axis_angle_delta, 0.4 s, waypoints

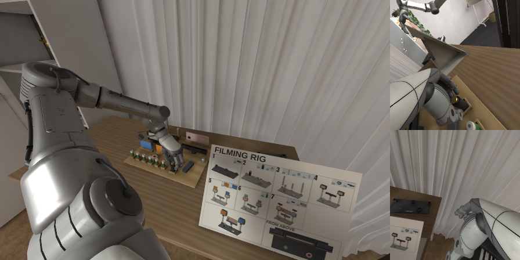R 649 -147 321, -10 28 -96, 98 21 -4, 104, tips 9 -10 133, 25 112 135, 7 113 135, -11 113 131. L 394 513 58, 0 0 -100, -22 97 0, 35, tips 14 -25 134, 26 -76 135, 6 -76 135, -11 -43 72. Base. Head 46 33. Camera 122 71 587, 58 61 -55, 72 -69 0

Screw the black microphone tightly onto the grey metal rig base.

right position: 0.0 0.0 0.0
left position: -0.1 -0.1 0.0; rotation: 0.94 0.04 0.33 0.2; gripper: 2.9; thumb: 0.1 -0.3 0.0; index: 0.0 0.3 0.0; middle: 0.0 0.3 0.0; ring: 0.0 -0.1 0.0
base: 0.0 0.0 0.0
